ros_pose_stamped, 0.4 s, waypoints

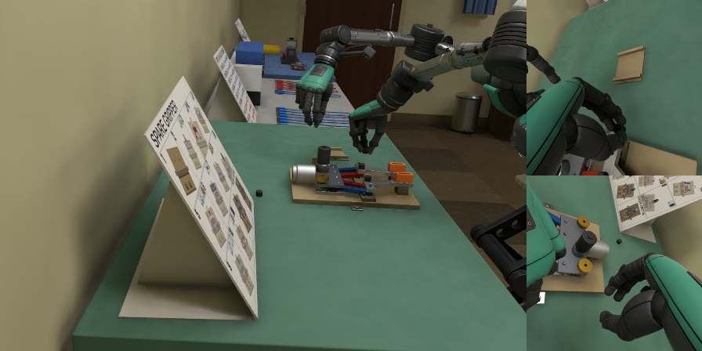R 601 -150 128, 0 -2 -100, 49 87 -1, 20, tips 15 29 124, 23 64 125, 6 65 125, -10 40 66, -22 39 60. L 474 -115 73, 1 0 -100, -64 77 -1, 5, tips 15 -36 124, 23 -56 125, 6 -56 125, -10 -43 56, -22 -42 51. Base. Camera 745 1142 446, -1 -94 -35, -100 -1 5
right_pose: {position: {x: 0.6007, y: -0.1496, z: 0.1283}, orientation: {x: 0.255, y: 0.967, z: -0.008, w: 0.004}}
right_gripper: {position: 0.0202}
right_thumb: {thumb_x: 0.0152, thumb_y: 0.0292, thumb_z: 0.1242}
right_index: {index_x: 0.0235, index_y: 0.0643, index_z: 0.1254}
right_middle: {middle_x: 0.0059, middle_y: 0.0645, middle_z: 0.1250}
right_ring: {ring_x: -0.0102, ring_y: 0.0401, ring_z: 0.0659}
right_little: {little_x: -0.0217, little_y: 0.0387, little_z: 0.0597}
left_pose: {position: {x: 0.4742, y: -0.1145, z: 0.0734}, orientation: {x: -0.340, y: 0.940, z: -0.002, w: 0.002}}
left_gripper: {position: 0.0055}
left_thumb: {thumb_x: 0.0153, thumb_y: -0.0356, thumb_z: 0.1240}
left_index: {index_x: 0.0234, index_y: -0.0559, index_z: 0.1253}
left_middle: {middle_x: 0.0058, middle_y: -0.0562, middle_z: 0.1246}
left_ring: {ring_x: -0.0104, ring_y: -0.0430, ring_z: 0.0558}
left_little: {little_x: -0.0220, little_y: -0.0419, little_z: 0.0510}
base: {forward: 0.0000, left: 0.0000, turn_left: 0.000}

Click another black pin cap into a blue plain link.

right_pose: {position: {x: 0.6003, y: -0.1498, z: 0.1287}, orientation: {x: 0.255, y: 0.967, z: -0.008, w: 0.004}}
right_gripper: {position: 0.0204}
right_thumb: {thumb_x: 0.0154, thumb_y: 0.0291, thumb_z: 0.1242}
right_middle: {middle_x: 0.0058, middle_y: 0.0646, middle_z: 0.1250}
right_ring: {ring_x: -0.0103, ring_y: 0.0400, ring_z: 0.0658}
right_little: {little_x: -0.0214, little_y: 0.0387, little_z: 0.0598}
left_pose: {position: {x: 0.4918, y: -0.0806, z: 0.0706}, orientation: {x: -0.340, y: 0.940, z: 0.001, w: 0.005}}
left_gripper: {position: 0.0000}
left_thumb: {thumb_x: 0.0163, thumb_y: -0.0465, thumb_z: 0.1207}
left_index: {index_x: 0.0230, index_y: -0.0499, index_z: 0.1239}
left_middle: {middle_x: 0.0056, middle_y: -0.0507, middle_z: 0.1220}
left_ring: {ring_x: -0.0106, ring_y: -0.0426, ring_z: 0.0559}
left_little: {little_x: -0.0213, little_y: -0.0410, little_z: 0.0515}
base: {forward: -0.0001, left: 0.0001, turn_left: 0.000}
